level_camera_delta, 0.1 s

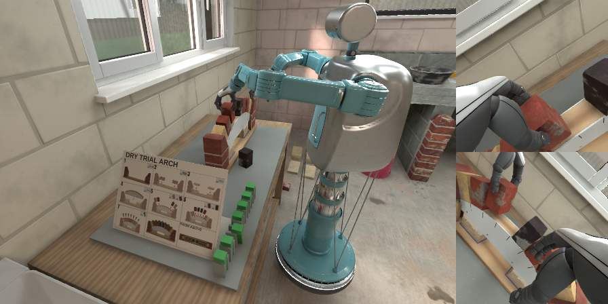R 177 400 1281, -1 100 -4, -98 0 18, 70, tips 15 4 125, 21 89 126, 5 89 126. L -11 400 1139, 8 98 20, 94 -1 -33, 50, tips 14 -14 124, 20 -78 125, 4 -79 126. Base. Camera 709, -1 50 86, 100 2 0

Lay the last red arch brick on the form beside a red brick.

R500500500500500500501t500500500i500500500m500501500 L502518504500500500485t503470493i500519496m500512497 B500500500
